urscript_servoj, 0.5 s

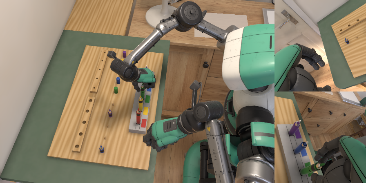R joints 132 11 -115 75 -50 115 13, 485 -74 119, 0 1 -100, -73 -69 -1, 25, tips 15 27 124, 24 67 126, 6 67 125, -10 40 66, -22 39 60. L joints 137 77 -70 132 97 -106 62, 380 249 280, 0 -1 -100, -99 -15 1, 42, tips 15 -18 124, 23 -75 125, 6 -75 125, -10 -40 66, -21 -39 59. Torso joints 150. Base. Camera 387 698 1121, 9 -59 -80, -99 -15 0
servoj([2.3011, 0.1845, -2.0151, 1.3145, -0.8738, 2.0101, 0.2325]) # right
rq_move(187) # right
set_thumb([0.015, 0.027, 0.124]) # right
set_index([0.024, 0.067, 0.126]) # right
set_middle([0.006, 0.067, 0.125]) # right
set_ring([-0.010, 0.040, 0.066]) # right
set_little([-0.022, 0.039, 0.060]) # right
servoj([2.3852, 1.3360, -1.2286, 2.2992, 1.6930, -1.8495, 1.0908]) # left
rq_move(144) # left
set_thumb([0.015, -0.018, 0.124]) # left
set_index([0.023, -0.075, 0.125]) # left
set_middle([0.006, -0.075, 0.125]) # left
set_ring([-0.010, -0.040, 0.066]) # left
set_little([-0.021, -0.039, 0.059]) # left
set_torso([0.150])
set_base([0.000, 0.000, 0.0000])

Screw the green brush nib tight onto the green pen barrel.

servoj([2.4378, 0.2824, -1.9863, 1.7586, -1.3586, 1.8293, -0.5731]) # right
rq_move(188) # right
set_thumb([0.015, 0.026, 0.124]) # right
set_little([-0.021, 0.039, 0.059]) # right
servoj([2.3862, 1.3332, -1.2280, 2.2976, 1.6934, -1.8507, 1.0921]) # left
set_thumb([0.015, -0.017, 0.124]) # left
set_little([-0.021, -0.040, 0.059]) # left
set_base([0.000, 0.000, 0.0001])
